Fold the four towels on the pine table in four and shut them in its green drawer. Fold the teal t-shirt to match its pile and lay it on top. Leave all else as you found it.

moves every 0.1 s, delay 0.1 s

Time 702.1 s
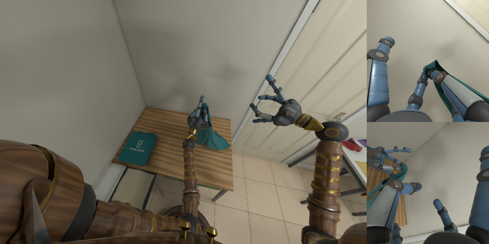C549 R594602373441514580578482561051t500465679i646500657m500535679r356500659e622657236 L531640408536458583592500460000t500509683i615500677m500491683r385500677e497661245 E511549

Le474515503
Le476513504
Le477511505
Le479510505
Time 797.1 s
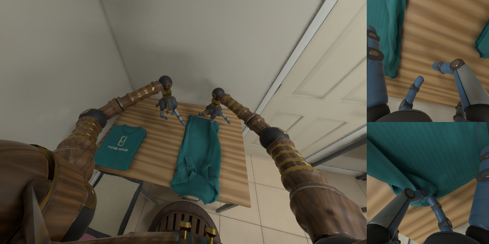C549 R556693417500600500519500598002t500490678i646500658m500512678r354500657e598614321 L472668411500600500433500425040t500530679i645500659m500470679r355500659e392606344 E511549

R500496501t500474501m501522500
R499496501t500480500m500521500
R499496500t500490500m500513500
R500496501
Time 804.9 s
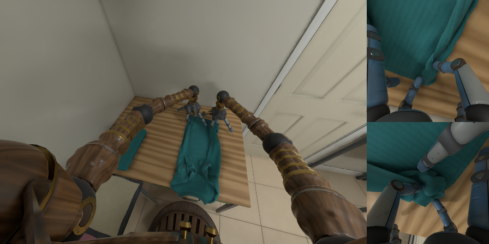C549 R564697414500600500561500580046t500467679i643500660m500533679r354500658e602619317 L516697431500600500439500421046t500532679i644500660m500467679r354500658e446608355 E511549

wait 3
L499499498t500501499
hold
L499499499
hold
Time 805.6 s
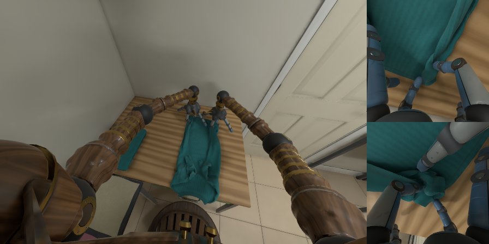C549 R564697414500600500561500580046t500468679i643500660m500533679r354500658e601619317 L516698431500600500439500421047t500533678i644500660m500467679r354500658e446608355 E511549

Li502500498m500501499
Lt500494501m500504501
Lm500504501
Rt500499500 Li503500497m500504500
hold
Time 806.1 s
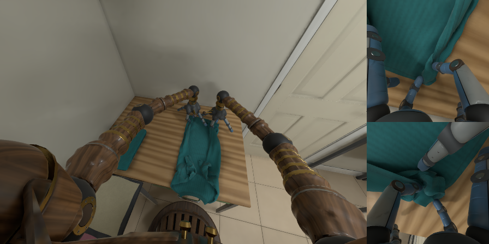C549 R564697414500600500561500580046t500467679i643500660m500533679r354500658e601619317 L516697431500600500439500421037t500528679i642500661m500471679r354500658e446608355 E511549

hold
Lm500501500
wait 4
Rt500506500m500496500
hold
hold
Rm500497500
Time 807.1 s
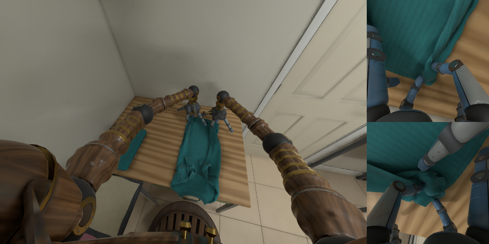C549 R564697414500600500561500580038t500472679i643500660m500530679r354500658e601619317 L516697431500600500439500421036t500528679i642500661m500472679r354500658e446608355 E511549

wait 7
R499499499
hold
hold
hold
hold
Lt500494500m500504500
hold
Lt500493499m500504500
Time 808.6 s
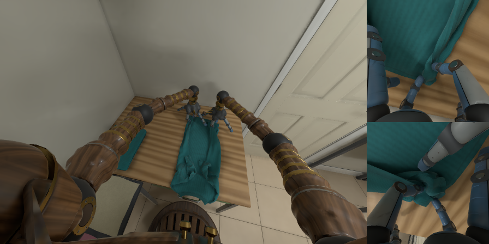C549 R564697414500600500561500580035t500473679i643500660m500528679r354500658e601619317 L516697431500600500439500421032t500525680i642500661m500474679r354500658e446608355 E511549

Lm500504500
Lm500504500
Lt500499500m500504500
hold
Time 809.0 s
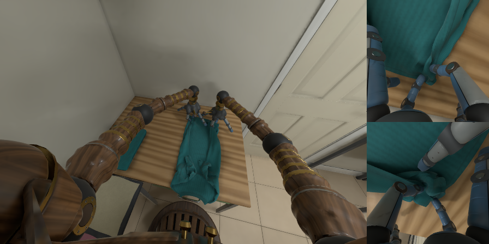C549 R564697414500600500561500580035t500473679i643500660m500528679r354500658e601619317 L516697431500600500439500421022t500520679i642500661m500478679r354500658e446608355 E511549

hold
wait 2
Rt500505501m500496500
hold
Rt500507500
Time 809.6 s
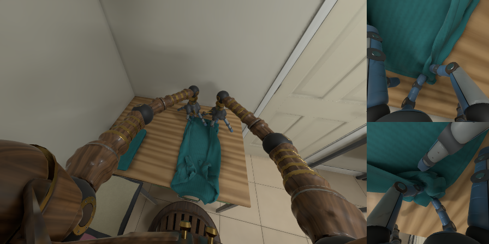C549 R564697414500600500561500580032t500475680i643500660m500526679r354500658e601619317 L516697431500600500439500421020t500520679i642500661m500480679r354500658e446608355 E511549

Rt500504499m500496500
Rm500496500
Rm500496500
hold
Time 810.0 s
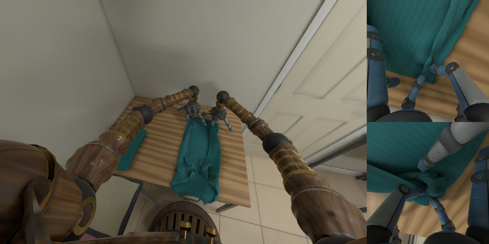C549 R564697414500600500561500580023t500480679i643500660m500522679r354500658e601619317 L516698431500600500439500421020t500520679i642500661m500480679r354500658e446608354 E511549

hold
hold
Lt500494500m500504500
hold
Lt500494500m500504500
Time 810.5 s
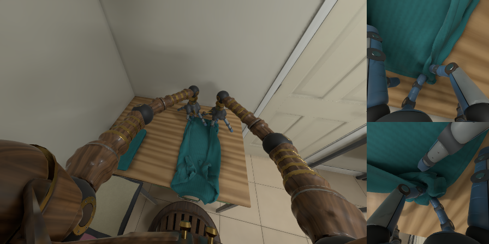C549 R564697414500600500561500580021t500480679i643500660m500521679r354500658e601619317 L516697431500600500439500421014t500516679i642500661m500482679r354500658e446608355 E511549

Lm500504500
Lt500498500m500504500
hold
hold
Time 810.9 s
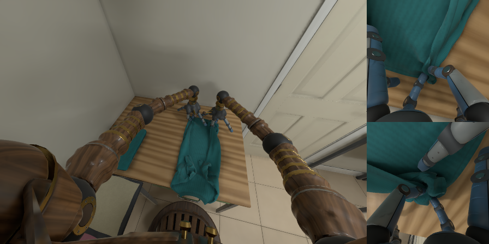C549 R564697414500600500561500580021t500480679i643500660m500521679r354500658e601619317 L516697431500600500439500421007t500513679i642500661m500486680r354500658e446608355 E511549

Lm500502499
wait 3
Rt500506500m500496500
hold
Rt500506500
Rt500504500m500496500
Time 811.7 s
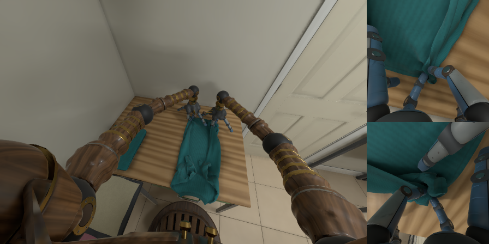C549 R564697414500600500561500580014t500484680i643500660m500518680r354500658e601619317 L516697431500600500439500421006t500513679i642500661m500487679r354500658e446608355 E511549

Rm500496500
hold
Rt500502499m500495499
hold
hold
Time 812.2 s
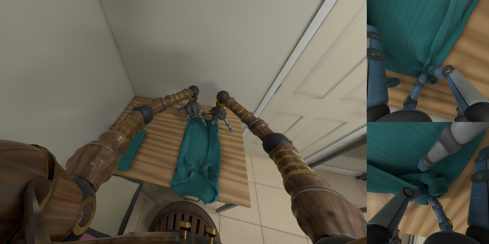C549 R564697414500600500561500580009t500486680i643500660m500515680r354500658e601619317 L516697431500600500439500421006t500513679i642500661m500487679r354500658e446608355 E511549

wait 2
Lt500488494m500509495
hold
Lm500509495
hold
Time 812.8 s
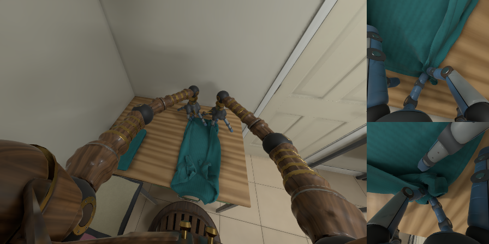C549 R564697414500600500561500580009t500486680i643500660m500514680r354500658e601619317 L516697431500600500439500421001t500509678i642500661m500489678r354500658e446608355 E511549

hold
hold
hold
hold
hold
Rt500513493m500491495
hold
Rm500491495
hold
Rt500508496
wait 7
R500496498 L499495497
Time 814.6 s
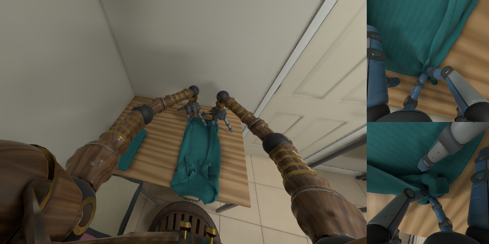C549 R564697414500600500561500580003t500491678i643500660m501514680r354500658e601619317 L516697431500600500439500421001t500509678i642500661m500489678r354500658e446608355 E511549

R500492497 L498491496500499500500
R500488495500499500500 L497488494
R499486494 L497486492500499500500
R499485493500499500500 L497485491500498500500
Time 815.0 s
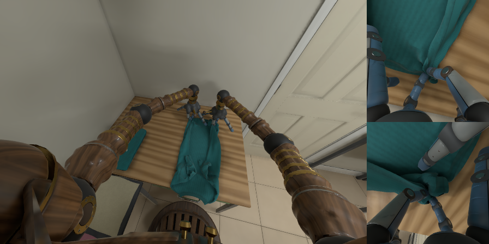C549 R564694413500600500560500580003t500491678i643500660m501514680r354500658e604618316 L515694430500600500440500420001t500509678i642500661m500489678r354500658e441607355 E511549

R499486491500499500500e506495500 L497485489
R499487490500499500500 L497487488
R498488489500499500500 L497488487499499500500
R499488489500499500500 L497488487e493497501
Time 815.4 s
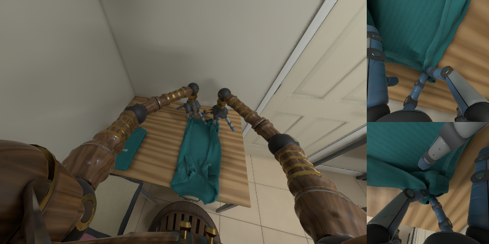C549 R563688410500600500559500581003t500491678i643500660m501514680r354500658e608618314 L514688425500600501441501419001t500509678i642500661m500489678r354500658e435608355 E511549

R498488489499499500500 L497487487499499500500
R498488489499499500500 L497487487
R499489489500499500500 L498488487500499500500
R499491491500499500500 L498490489
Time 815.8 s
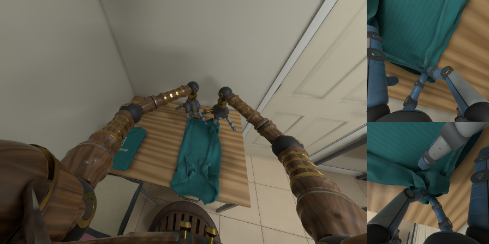C549 R563683405500600500557500582003t500491678i643500660m501514680r354500658e611618311 L513682420500600500443500418000t500509678i642500661m500489678r354500658e430607355 E511549

R499493493499499500500 L498493492
R499496496
L499499498
hold
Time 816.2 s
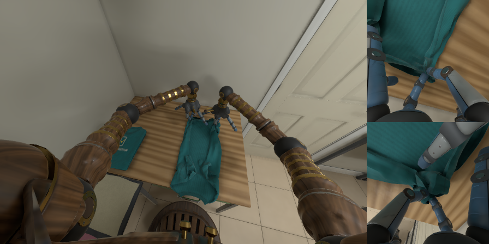C549 R562681403500600500557500582003t500491678i643500660m500514680r354500658e612618311 L512680418500600501443501418000t500509678i642500661m500489678r354500658e428607355 E511549

hold
hold
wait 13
R499496495501500500500 L499495495500499500500
R498492491 L498491491501499500500
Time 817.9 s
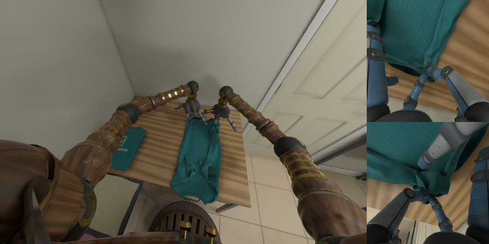C549 R562681403500600500557500582003t500491678i643500660m500514680r354500658e612618311 L512680417500600500443500418000t500509678i642500661m500489678r354500658e428607354 E511549

R497488486501499499500 L497487486
R496485482502499499500 L496485481502499499500e488499499
R496485481502499500500 L496484480
R496485481501499500500e509500494 L496483481501499500500
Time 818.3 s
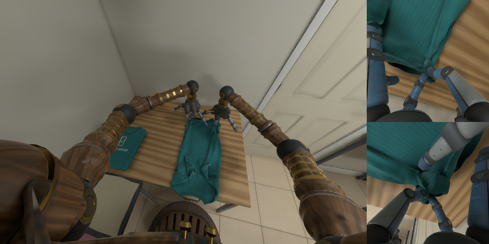C549 R561675397501600503556497583003t500491678i643500660m500514680r354500658e616620307 L511675411501600503445503417000t500509678i642500661m500489678r354500658e421607353 E511549

R496485481501499500500e509499495 L496483481501499500500
R497484482501499499500e508498495 L496483481502499500500
R497484481501499499500e510493496 L495483481
R496484481502499500500e515485498 L496484480501499500500
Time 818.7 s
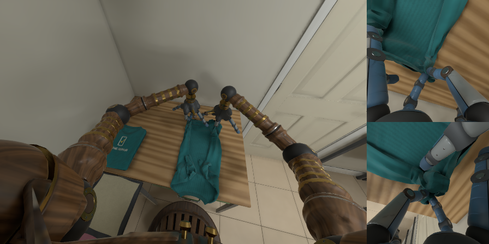C549 R559669389501600506554494584003t500491678i643500660m500514680r354500658e621619303 L509667403501600506446506416000t500509678i642500661m500489678r354500658e415607352 E511549

R496485481501499500500e517481499 L496484481501499499500
R496485481501499500500e516479500 L496484480501500499500
R496484481501499500500e516477499 L495484480501500500500
R496484480501499500500e515477499 L496484480502499500500
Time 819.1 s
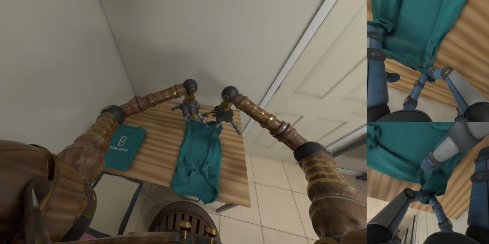C549 R558662381502600509553491584003t500491678i643500660m500514680r354500658e630610302 L507660395502600509447508416000t500509678i642500661m500489678r354500658e409607351 E511549

R497485480501500500500e511485498 L496484480
R496485481501500500500e507492497 L495484480501500500500e491488503
R496484482501499500500e509487498 L496484481502500500500e489479505
R496485481501499500500e511479500 L496485482e491482503
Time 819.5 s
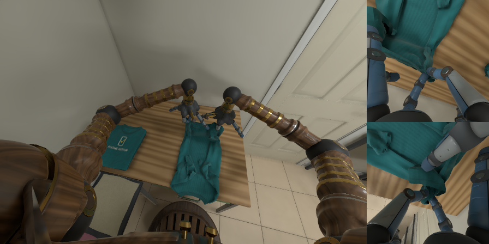C549 R556656373502599512553489584003t500491678i643500660m500514680r354500658e635604300 L506654387502599512447512416000t500509678i642500661m500489678r354500658e405602351 E511549

R497488484501500499500e508484500 L496488484501499500500e493487502
R498491489501500500500e503493500 L497491488e495489502
R499495494 L499495494e498493502
L500498498
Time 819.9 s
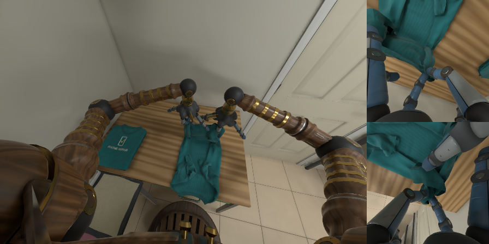C549 R555651368503599514552487584003t500491678i643500660m500514680r354500658e638600300 L505649381502599514448513415000t500509678i642500661m500489678r354500658e402597352 E511549

hold
hold
hold
hold
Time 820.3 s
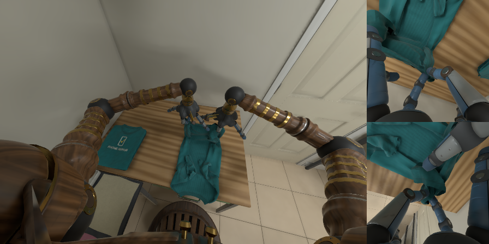C549 R555651368502599514552487584003t500491678i643500660m500514680r354500658e638600300 L505649381502599514448513415000t500509678i642500661m500489678r354500658e402597352 E511549

hold
B494500500
B482500500
B467500500
B454500500
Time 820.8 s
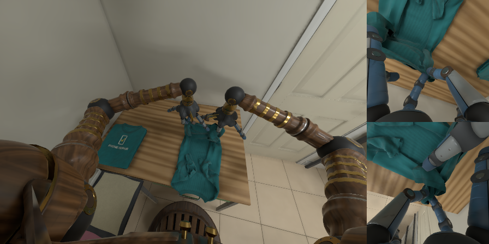C549 R555652366502599513552488585003t500491678i643500660m500514680r354500658e637599297 L504650380502599513448512415000t500509678i642500661m500489678r354500658e401597349 E511549

B447500500
R499498497 B447500500
B453500500
B465500500
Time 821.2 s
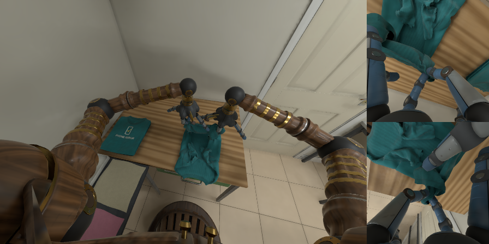C549 R555651368503599514552487584003t500491678i643500660m500514680r354500658e638600302 L505648382502599514448513415000t500509678i642500661m500489678r354500658e402597354 E511549

B480500500
hold
hold
hold
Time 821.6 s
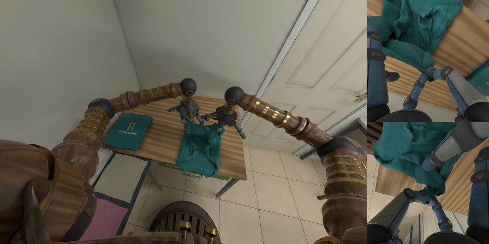C549 R555652368502599513552487584003t500491678i643500660m500514680r354500658e638600300 L505649382502599513448513415000t500509678i642500661m500489678r354500658e402597353 E511549

hold
hold
hold
hold
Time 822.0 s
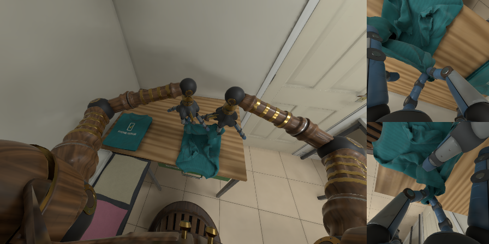C549 R555651367502599514552487584003t500491678i643500660m500514680r354500658e638600300 L505649381502599514448513415000t500509678i642500661m500489678r354500658e402597352 E511549

hold
hold
hold
hold
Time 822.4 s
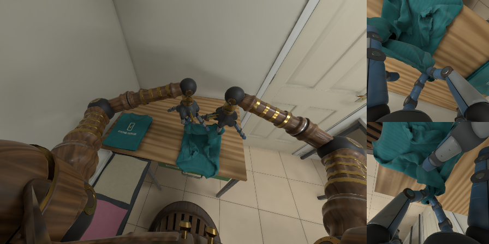C549 R555651367502599513552487584003t500491678i643500660m500514680r354500658e638600300 L505649381502599513448513415000t500509678i642500661m500489678r354500658e402597352 E511549

hold
hold
R499502496501500500500 L499502495501500500500
R498505492 L498505491
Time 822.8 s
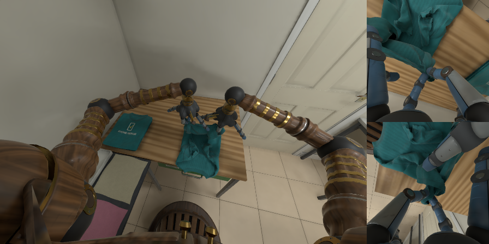C549 R555652367502599514552487584003t500491678i643500660m500514680r354500658e638600299 L504649380502599514448513415000t500509678i642500661m500489678r354500658e402597352 E511549

R497508486502500499500 L496508486502500499500
R496510483503500499500 L495511482503500499500
R495511482503500499500 L495512481503500499500
R496511483503500499500 L496512481503500499500
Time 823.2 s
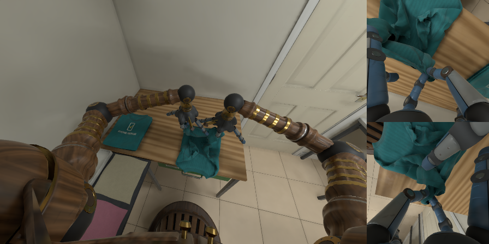C549 R554656361504598518552483584003t500491678i643500660m500514680r354500658e639604296 L503654374503598518448517416000t500509678i642500661m500489678r354500658e398602349 E511549

R496511483503500500500e503508491 L496512481503500499500
R496511482503500500500e503507491 L496512481503500500500
R496511482503500499500 L495512482503500500500
R496512483503500499500 L496513482503500499500e493506494
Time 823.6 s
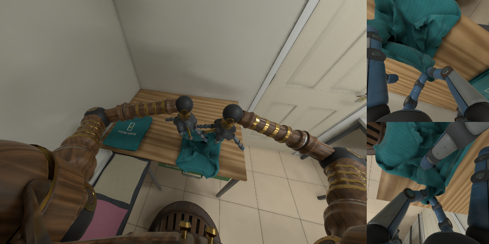C549 R552662354504597523552478583003t500491678i643500660m500514680r354500658e641608292 L501660366504597523449522417000t500509678i642500661m500489678r354500658e395607346 E511549

R496513484503500499500 L496513481503500499500e493507494
R496513484503500499500 L495513482503500500500
R496513484503500500500 L496514483502500500500
R496513484503500500500 L496514483503500499500
